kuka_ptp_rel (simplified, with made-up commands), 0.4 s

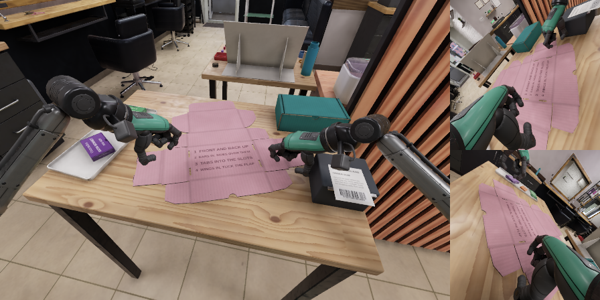R joints 27 51 -15 111 72 -68 -23, 508 -226 17, 6 6 -100, 67 74 9, 29, tips 16 17 107, 16 77 108, 6 44 74, -10 40 66, -21 39 60. L joints 50 35 -31 111 57 -85 -1, 519 102 81, -1 -1 -100, -69 73 0, 21, tips 16 -22 106, 17 -72 107, 6 -44 74, -10 -40 66, -22 -39 60. Torso joints 202. Base. Head -6 34. Camera 165 -9 433, 71 -9 -70, -10 -99 2

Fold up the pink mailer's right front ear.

R: PTP_REL {A1 -0.04, A2 0.04, A3 0.03, A4 0.06, A5 0.01, A6 0.01, A7 0.03}
R: GRIP(28.2)
L: PTP_REL {A1 8.38, A2 -12.63, A3 -7.84, A4 -14.74, A5 1.06, A6 2.17, A7 -11.16}
L: GRIP(21.4)
